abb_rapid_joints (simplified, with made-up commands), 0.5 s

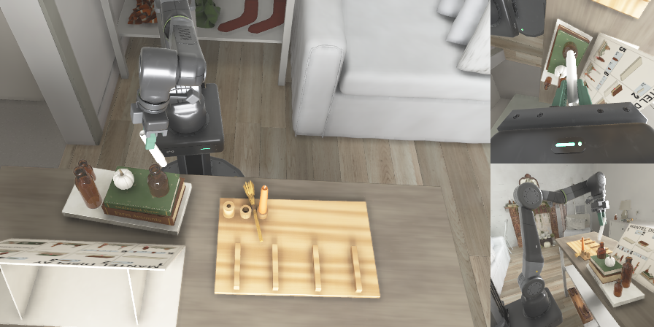R joints -5 17 59 -13 102 80, 508 -77 331, 5 -22 -97, 98 21 0, 18. Torso joints 519. Base. Camera 1216 51 1204, -57 9 -81, 12 99 2
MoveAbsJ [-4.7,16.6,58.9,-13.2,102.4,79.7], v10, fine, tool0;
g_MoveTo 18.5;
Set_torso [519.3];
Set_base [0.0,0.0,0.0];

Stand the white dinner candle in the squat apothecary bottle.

MoveAbsJ [-2.6,16.7,60.0,-14.4,100.7,77.4], v50, fine, tool0;
g_MoveTo 9.6;
